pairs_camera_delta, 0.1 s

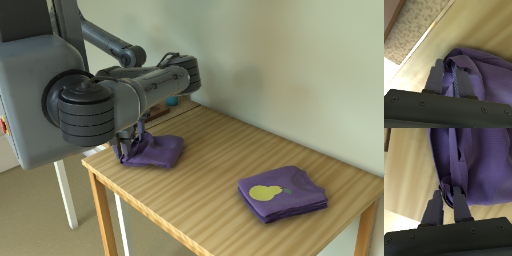R -232 90 1435, 8 79 61, 97 9 -23, 21. L -200 29 1544, 1 94 33, 97 7 -24, 22. Base. Camera 777, -5 -88 -47

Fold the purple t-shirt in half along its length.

R: position x=+4 y=+0 z=-1 rotation rx=+0.1 ry=+0.0 rz=+0.0 grip=-10 | L: position x=+4 y=+0 z=-1 grip=-10 | base forward=+0 left=+0 turn_left=+0.0
